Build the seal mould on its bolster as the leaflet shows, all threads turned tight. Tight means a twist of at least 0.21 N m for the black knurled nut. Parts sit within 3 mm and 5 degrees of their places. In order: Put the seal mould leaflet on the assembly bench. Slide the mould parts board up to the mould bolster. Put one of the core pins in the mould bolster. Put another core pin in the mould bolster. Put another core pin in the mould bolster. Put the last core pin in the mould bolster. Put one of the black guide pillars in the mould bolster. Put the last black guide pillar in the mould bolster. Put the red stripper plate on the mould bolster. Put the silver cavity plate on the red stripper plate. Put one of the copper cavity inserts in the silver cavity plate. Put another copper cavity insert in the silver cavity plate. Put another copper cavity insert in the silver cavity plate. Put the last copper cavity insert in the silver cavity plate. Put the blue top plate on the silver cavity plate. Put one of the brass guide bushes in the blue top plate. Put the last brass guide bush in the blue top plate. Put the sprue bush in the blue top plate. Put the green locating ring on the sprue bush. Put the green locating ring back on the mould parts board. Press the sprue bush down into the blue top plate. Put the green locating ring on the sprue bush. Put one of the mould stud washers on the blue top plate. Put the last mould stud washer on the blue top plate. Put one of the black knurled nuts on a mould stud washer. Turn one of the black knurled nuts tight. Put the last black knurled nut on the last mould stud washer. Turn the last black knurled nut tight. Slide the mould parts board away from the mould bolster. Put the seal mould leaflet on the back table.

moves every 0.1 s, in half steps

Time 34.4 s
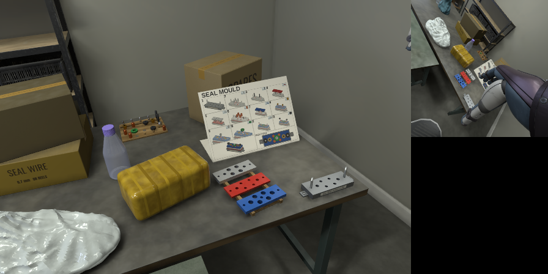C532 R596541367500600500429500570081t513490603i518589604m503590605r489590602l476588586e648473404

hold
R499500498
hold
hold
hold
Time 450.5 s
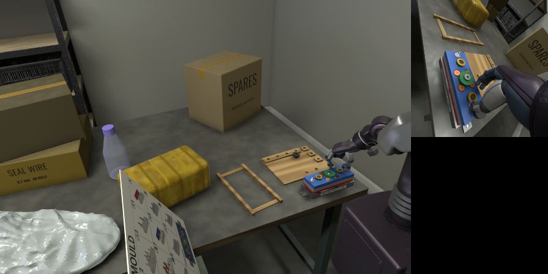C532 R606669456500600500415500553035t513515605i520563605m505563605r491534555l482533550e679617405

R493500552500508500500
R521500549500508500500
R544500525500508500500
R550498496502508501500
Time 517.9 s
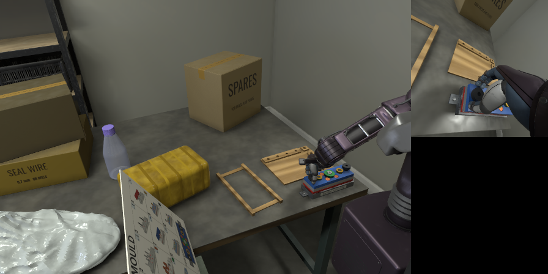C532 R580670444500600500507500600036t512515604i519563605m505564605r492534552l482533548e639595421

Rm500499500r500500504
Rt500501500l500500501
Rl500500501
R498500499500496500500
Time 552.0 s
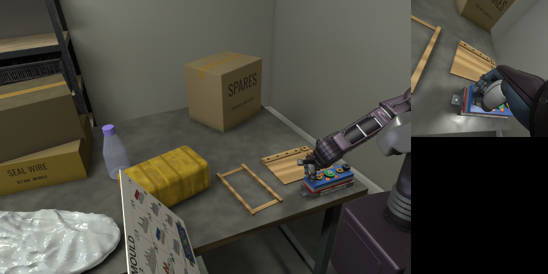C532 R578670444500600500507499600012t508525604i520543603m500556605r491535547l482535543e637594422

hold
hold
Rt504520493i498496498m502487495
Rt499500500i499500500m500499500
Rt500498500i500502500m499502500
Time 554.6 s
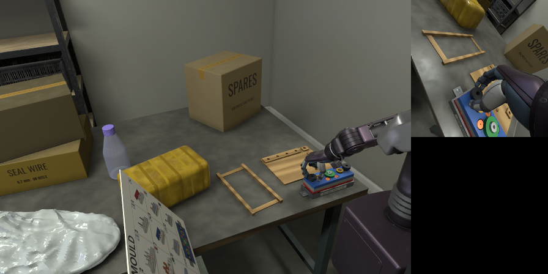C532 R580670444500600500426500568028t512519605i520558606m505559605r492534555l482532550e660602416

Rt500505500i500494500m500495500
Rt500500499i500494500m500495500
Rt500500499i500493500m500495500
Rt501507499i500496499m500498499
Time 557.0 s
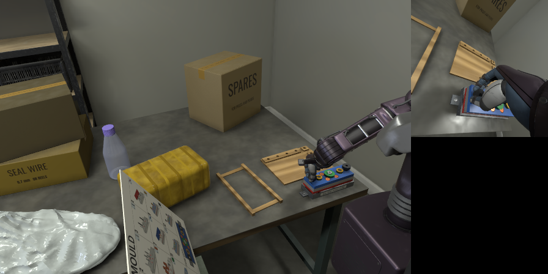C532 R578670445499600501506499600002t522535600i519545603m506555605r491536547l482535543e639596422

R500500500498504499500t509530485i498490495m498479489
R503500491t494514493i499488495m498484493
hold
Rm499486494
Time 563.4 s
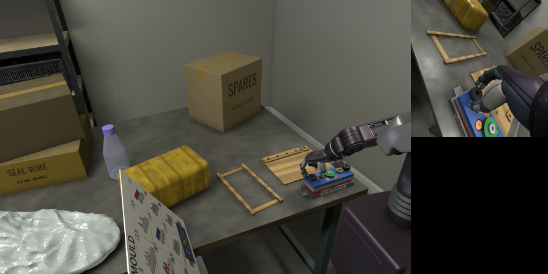C532 R581670444501600500425500566034t512516605i520562605m505563605r491534555l482533550e660603416

Rt500505500i500495500m500495500
Rt500505500i500495500m500495500
Rt500500499i500495500m500495500
Ri500495500m500495500
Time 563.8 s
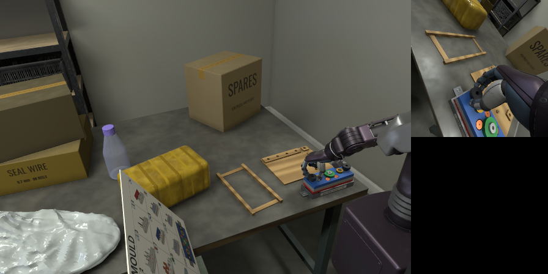C532 R581670444501600500425500567024t512520605i520556605m505556605r491534555l482533550e660604416

Rm500497500
Rt502517496i499494498m500494497r500500499
Rt503532489i498488495m499488494r500500497l500500498
Rt505540481i497483492m499483491
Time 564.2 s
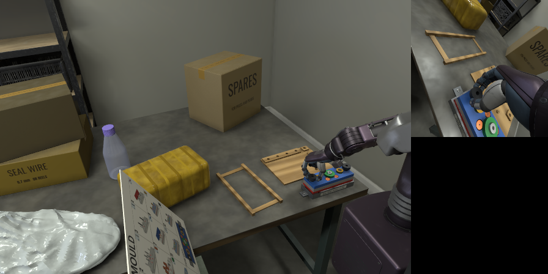C532 R581670444500600500425500567019t513522604i520553605m505554605r491534553l482533549e660604416

R498498499502502501500t505538482
R498500499500514500500i497482493m499482491r500500498l501500498
R498500499500528500500r500500498
R497498501500536500500t503537482r500500498l501501498
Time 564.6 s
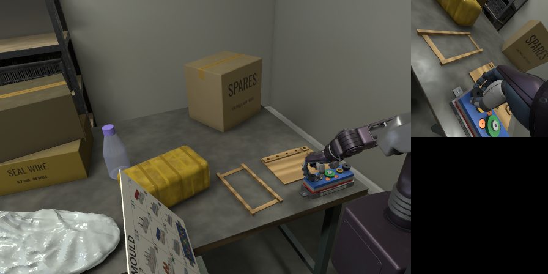C532 R580670444500600500434500575017t513523604i520552605m502554605r491534551l482533546e659604417

R499498502502538501500
R499500502502538501500r500500498l500500498
R497500501500536500500e475490511
R497500501500536500500
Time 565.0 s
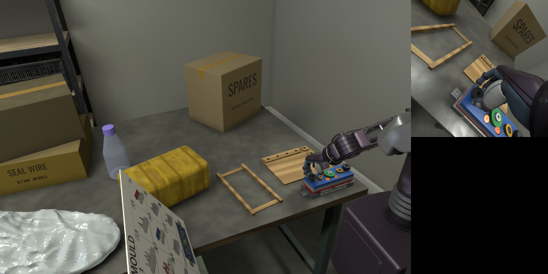C532 R580670444500600500456500590016t509523604i521551605m501553605r492534549l482534544e656603419

R497500501501538498500t508536482r500501498l500501499
R497500501501538498500
R497500501500538500500
R497500501500538500500t513536482m503481490r500501499l500501499e460480508
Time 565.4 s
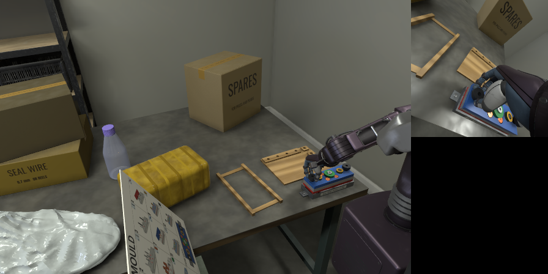C532 R580670444500600500480500598015t504524603i521549604m501554605r492535548l482535543e649602422

R497500501500538500500e451468502
R496500501501538498500t517536482r500501499e449460500
R494500500500534500500e450466498
R494500500500522500500t519536482r500501500
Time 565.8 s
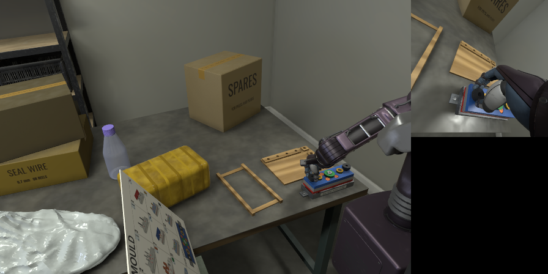C532 R580670444500600501502499600015t501525602i521548604m508555605r492536547l482536543e640595422

Rt522536482
Rt523536481m496478489
Rt524537481
hold
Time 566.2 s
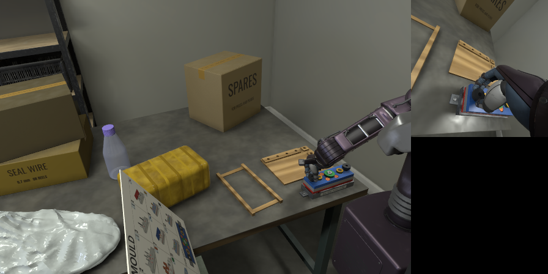C532 R579670444500600501506499600014t501525602i521548604m506555605r492536547l482536543e638595422

Rt515520494i497493497m499488495
Rt499500500i500499500m501500500
Rt500498500i500502500m501502500
Rt501496500i501504500m501504500
Rt505490501i501513501m501509500r500500501l500500501
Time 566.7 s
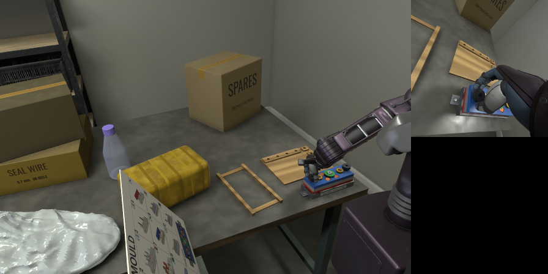C532 R579670444500600501506499600022t500520602i522551604m507559605r492536547l482536543e638595422

Rt511491501i500515501m500509499r500500503l500498504
Rt511494502i498510501m499503500r500499503l500499503
Rt508500501m498499500r500498505l501498504
Rr500499503l500500502
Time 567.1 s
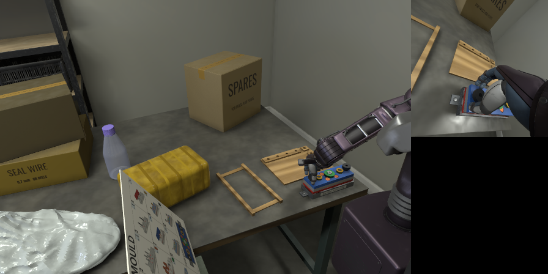C532 R579670444500600501507499600037t511514604i520563605m506564605r492534552l482534547e638595422

Rr500501503
Rt501501500m500499500r500500502l500500501
Rl500500501
Rr500499502l501499502
R501498498500496500500
R504498499500476500500
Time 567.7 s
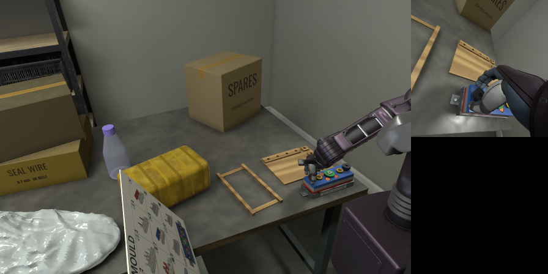C532 R579670444500600500506500600036t512515604i520563605m506563605r492534555l482533549e638595422

R507496498500452500500
R507498498500440500500e561506482
R503498497500436500500
R499498497500436500500e559528486
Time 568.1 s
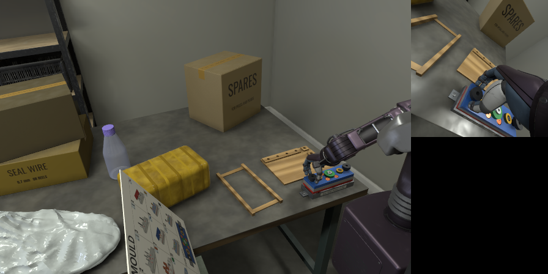C532 R581670444500600500468500595036t512515604i520563605m506563605r492534555l482533550e649596419

R498498499500436500500
R500500500500438500500e548530489
R500500500500442500500t500505500i500496500m500495500e539526490
R498500499500462500500
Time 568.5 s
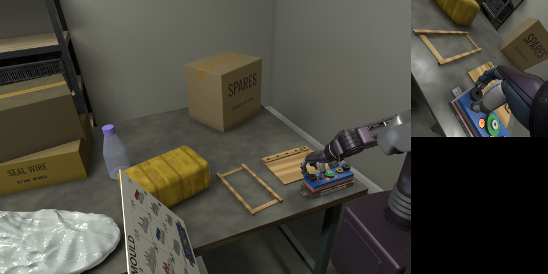C532 R581670444500600500431500572034t512516604i520562605m506562605r492534555l482533550e659602416

Ri500496500m500495500
R498498499t500504500i500496500m500495500
Rt500499500i500496500m500495500
Ri500496500m500495500
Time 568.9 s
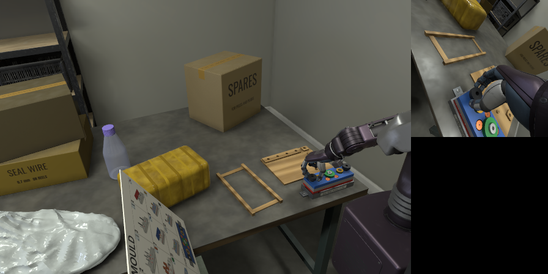C532 R580670444500600500426500567025t512519605i520557605m506556605r492534555l482533550e660603416

Ri500496500m500495500
Ri500496500m499500500
Ri500495500m500501499
Rt501509499i499497499m500495498
Rt502523493i498491496m500488495r500500498l500500498
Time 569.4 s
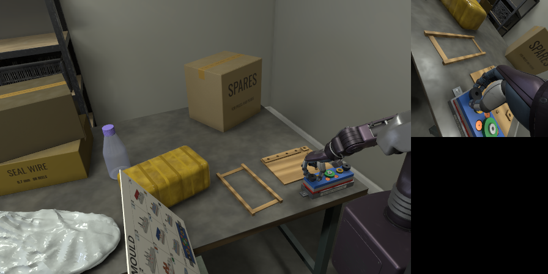C532 R580670445500600500426500567022t513519604i520553605m506553605r492534555l482533550e660603416

Rt503529490i497487495m499485494
R499500497502502501500i498487495r500500497
R499500497501514498500i498486495l501500498
R499500497501528498500m499485493r500500498
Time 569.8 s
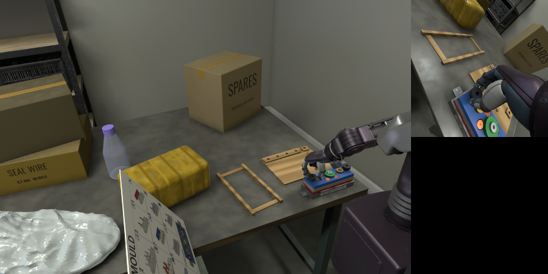C532 R580670444500600500430500572019t513521604i520553605m505553605r492534552l483533547e660603416

R499500497500534500500t502528490i498486495m499484493r500500498l501500498
R499500497499536502500t503528489r500500498l500500498
R500500500500536500500t505531487i497486494m500482491r500500498
R499500497500538500500t507535484i497484493m501479489r499500498l500500498
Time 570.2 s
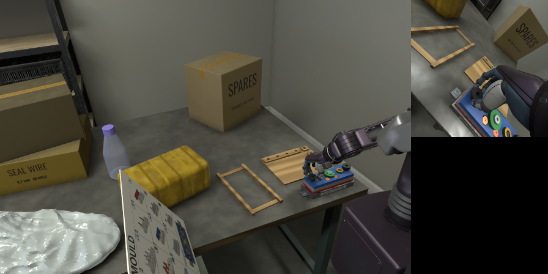C532 R580670444500600500450500587016t509522604i521552605m499550604r492534550l482533545e657603418

R496500499500536500500t508533486m503483491r499500498
R496500499500536500500t509533485i496483493r500501498l500501499
R492500497500536500500t510535483m500481489e465488511
R491500495500536500500i494482492m497481490r500501499e461484510
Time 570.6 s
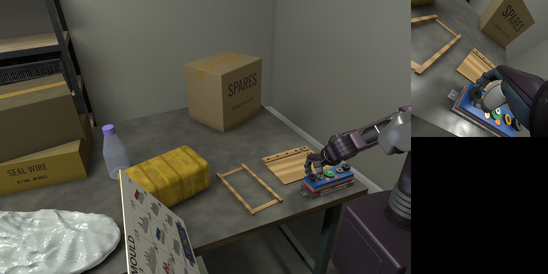C532 R581670445500600501472499596017t508522604i520552605m508551605r492535548l482534543e651602421

R487500494500536500500r500501499l500501499e455478508
R489500494498536499500e452472505
R491500497498536499500t516535483m500481489e447466501
R491500497500534500500e449468500
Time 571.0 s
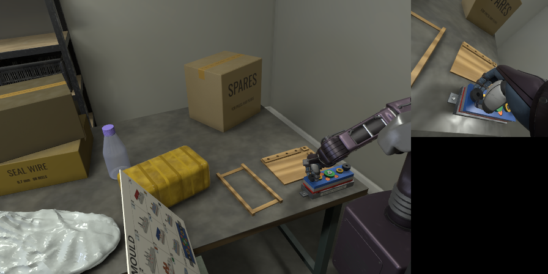C532 R580670445500600500500500600015t502523603i520550604m504551605r492536547l482535543e642597422

R491500495500522500500t520535483m500480489r499501500e465478499
hold
Rt522535483
hold
Rt524535482m498479488
Rt514519495i498492497m499489495
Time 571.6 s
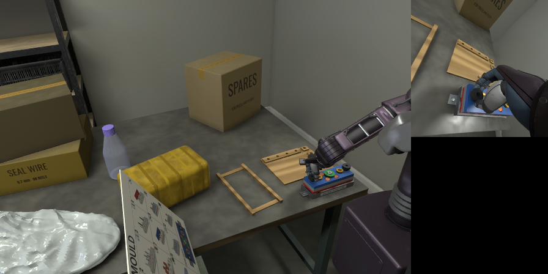C532 R580670445500600501507499600015t502523602i520550604m506552605r491536547l482535543e638594421

Rt499500500i500499500m500499500
Rt499498500i500502500m500502500
Rt501496500i500504500m500503500
Rt505491500i500511500m500509499r500500501l500500501
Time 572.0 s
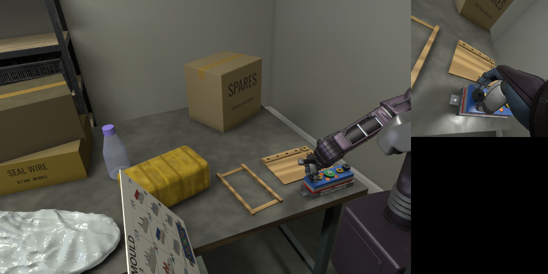C532 R579670445500600500507500600023t501520602i520553604m506557606r491536547l482535543e637594421

Rt510492502m500509499r500498505l500499504
Rt510495501r500499503
Rt507500501m500502500r501498504l500499502
Ri500501501r500498503l501498503
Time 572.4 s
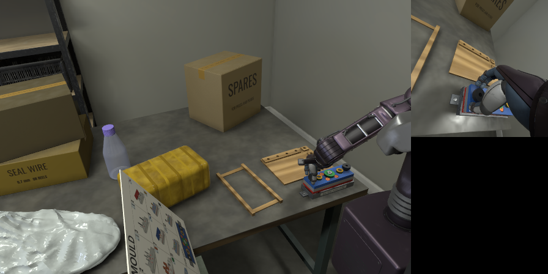C532 R579670444500600500507500600037t511514604i520562605m506564605r492534552l482533546e637594421

Ri500501501l501499503
Rm500499500r500500502l501499502
Rt501501500l500500501
Rl500500501
R498498499500496500500r500500501
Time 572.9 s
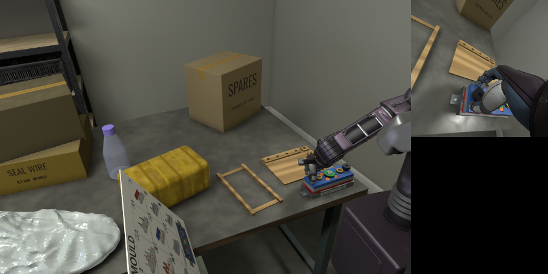C532 R579670444500600500507500600036t512515604i520563606m506563605r492533554l482532549e638594421

R503498499500474500500
R507498498500452500500l500501501
R507498498500440500500
R503498497500436500500
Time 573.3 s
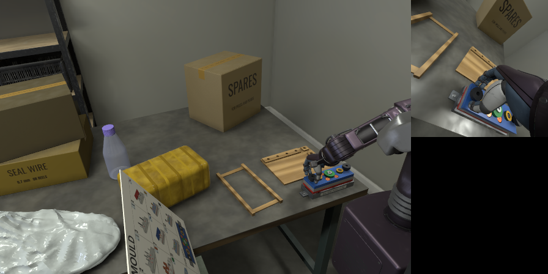C532 R580670444500600500478500598035t512515604i520563606m506563605r492533555l482533550e647596420

R499498497500436500500e559528486
R498498499500438500500
R500500500500438500500e548532489
R498498499502442501500t500504500i500494499m500495500
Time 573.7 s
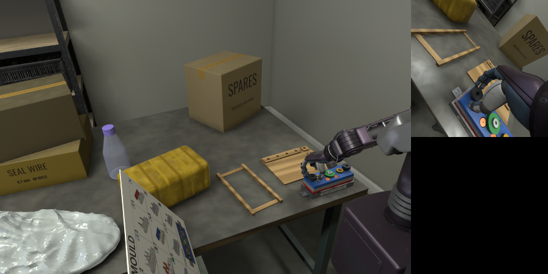C532 R580670444500600500434500575035t512515604i520563606m506563605r492533555l482533550e657601417

R498498499502462501500
Rt500504500i500494500m500495500
Rt500503500i500496500m500495500
Rt500498500i500496500m500495500
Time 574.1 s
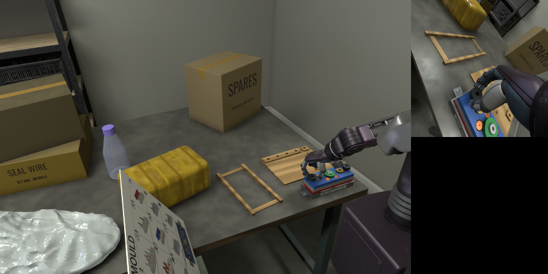C532 R580670444500600500426500567025t512518604i520555605m506556605r492533555l482533550e660602416

Rt500498500i500495500m500495500
Rm500495500
Rt501507499i499498499m499497499
Rt502522495i498492497m499491496r500501498l500500498
Rt504534487i497485494m499485492r500500497
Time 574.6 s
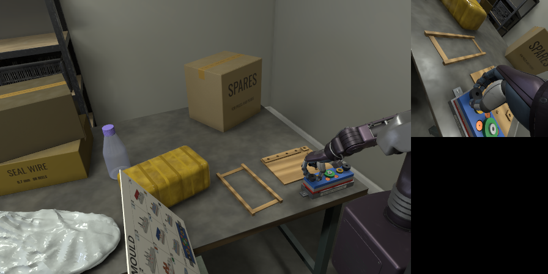C532 R580670444500600500426500567021t513520604i520553605m505553605r492534555l482533550e660602416

R499500497500502500500t504536484i497482493m499483491l501500498
R499500497500514500500t502529488i498484494m499484492r500500498l501501498
R499500497500528500500t501525491i499486495m499486494r500500498
R498500499500534500500t502526490i498485494m500485493r500500498l500500498
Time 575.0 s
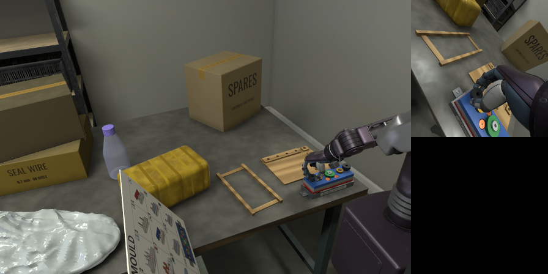C532 R580670444500600500435500576018t512522604i521551605m505553605r492534551l482534547e659602417

R498500499500536500500t502525491i497487495r500500498l500500498
R498502499501536498500t504529489i497486495m500483492r500500498
R498502499501536498500t506533486i498485494m499481491r500500498l500500498
R498502499500536500500t509536483i497483493m498479489r500501498
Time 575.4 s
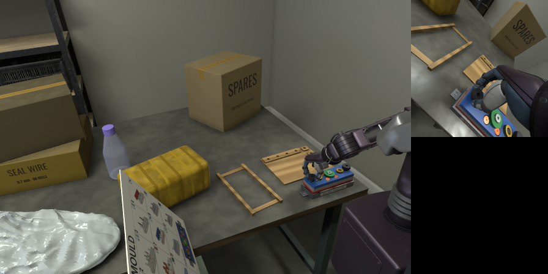C532 R580670444500600501456500590017t507522604i521549604m509554605r492534549l482534545e655602419

R499502497500538500500i497485493l500501498
R498502499500536500500t512536483e467490510
R500502500500538500500r500501499
R500500500498538499500t515536483i497488495m500478488
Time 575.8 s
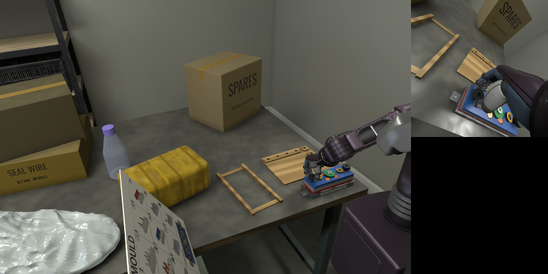C532 R580670444500600501481499598016t505523603i521548604m503554605r492535548l482535543e649601421

R496500499498536499500e458482507
R494502500501536498500e453468503
R496500501501536498500t519535483i496487494r499501499e449468500
R496500499500524500500
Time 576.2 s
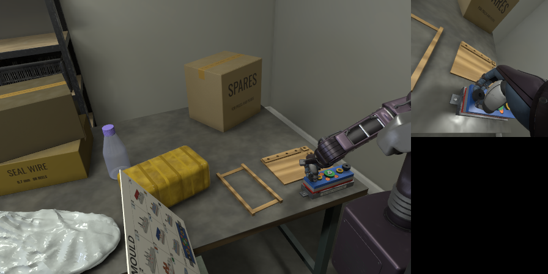C532 R579670444500600500505500600015t501523602i519547604m504555606r492536547l482535543e640596422

Rt522536482m500476487
hold
hold
Rt514520495i499494498m499487495
Rt500501500i500499500m499500500
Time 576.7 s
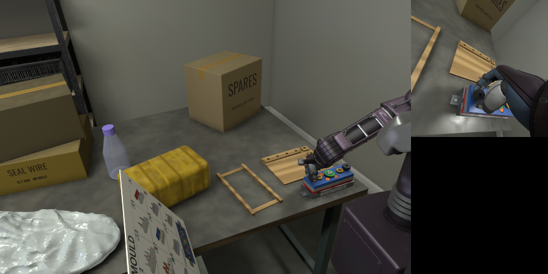C532 R579670444500600501506499600016t501523603i519547604m504556606r491536547l482535543e638596422

Rt500498500i500502500m499502500
Rt501496500i500504500m500503500
Rt505491500i500513500m500509499r500500501l500500501
Rt509492501i500516501m501509499r500498505l500499503
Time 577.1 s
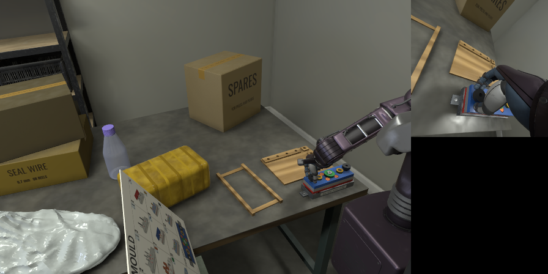C532 R579670444500600500507500600031t503516603i519555604m504563606r491536547l482535544e638596422

R500500500t509496502i500515501m501504500r500499504l500499502
Rt507500502i500506501m501499500r500498504l501499504
Rt504502501i501500501r500499504l500500503
Rr500500504
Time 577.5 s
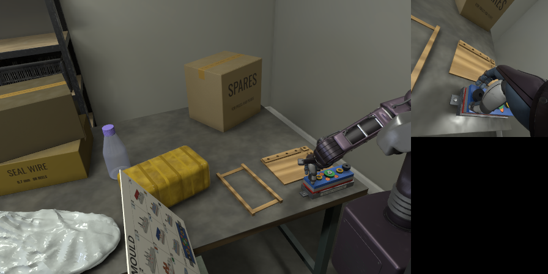C532 R579670445500600500507500600037t512514605i520564606m505564605r491533553l482534548e638596422

hold
Rt501501500l501500501
Rr500500501
R499498497500496500500
R503498499500476500500l500499501
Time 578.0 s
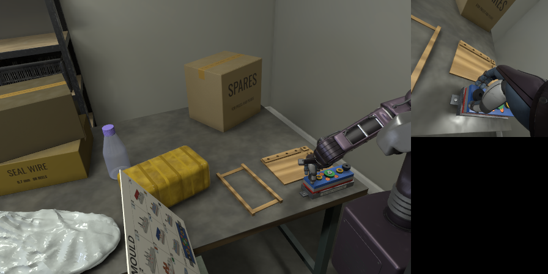C532 R579670444500600500504500600036t512515605i520563606m505564605r491534555l482534549e639596422

R507498498501452498500e549502487
R509498499500440500500
R505496497500440500500t500505500i500494500m500495500
R503498499500462500500
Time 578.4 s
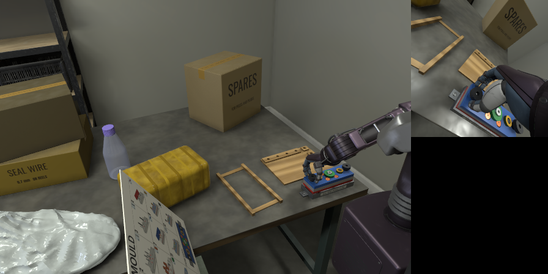C532 R581670444500600500465500594031t513518605i520560606m505561605r491534556l482533550e650597419

Rt500505500i500493500m500495500
R498500499500498500500t500505500i500493500m500495500
Rt500502500i500493500m500495500
Rt500499500i500498500m500495500
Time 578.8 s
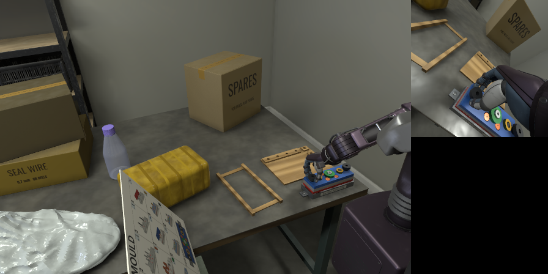C532 R581670445500600500462500592023t512520605i521555607m505556606r491534556l482533550e651598419

Ri499499499m500494500
Rt501516496i498489497m500494498r500500499
Rt503530489i497483494m500489494r500500497l501500498
Rt504533487i497481493m499487493
R499498497500502500500t503529489i497483494m499489494
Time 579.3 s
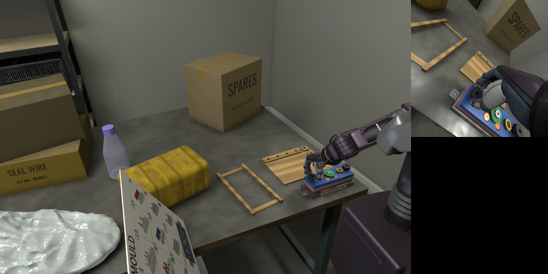C532 R581670445500600500462500593019t512522604i520554606m505553605r491534553l482533548e651598419

R499498497500514500500r500500498l501500498
R499498497500526500500r500500498e477490505
R498498499500532500500i497482493r500500498l500500498
R496500499501532498500
